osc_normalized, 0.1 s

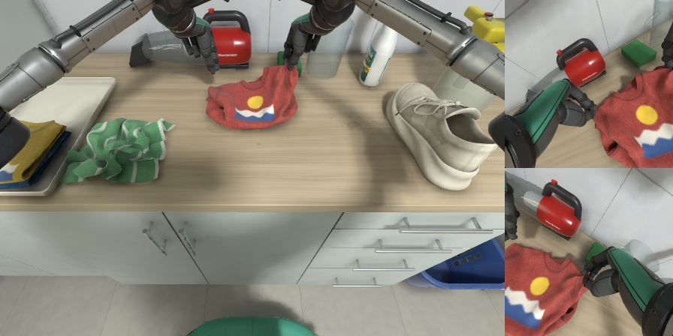R 694 -93 974, -2 20 -98, 100 6 -1, 0, tips 15 41 122, 24 55 124, 6 54 124, -10 43 56, -22 42 51. L 693 99 968, -3 -19 -98, -100 0 3, 0, tips 15 -41 124, 24 -50 126, 6 -52 125, -10 -40 64, -21 -39 58. Base. Head 0 46. Camera 131 0 1293, 60 0 -80, 0 -100 0

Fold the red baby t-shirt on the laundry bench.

[0.000, 0.000, 0.000, 0.000, 0.000, 0.000, 1.00, 0.000, 0.000, 0.000, 0.000, 0.000, 0.000, 0.000, 0.000, 0.000, 0.000, 0.000, 0.000, 0.000, 0.000, 0.000, 0.021, -0.007, -0.014, 0.018, 0.014, 0.004, 0.84, 0.000, 0.000, 0.000, 0.002, -0.013, 0.003, 0.000, 0.000, 0.000, 0.000, 0.000, 0.000, 0.000, 0.000, 0.000, 0.000, 0.000, 0.000, 0.000, 0.000]
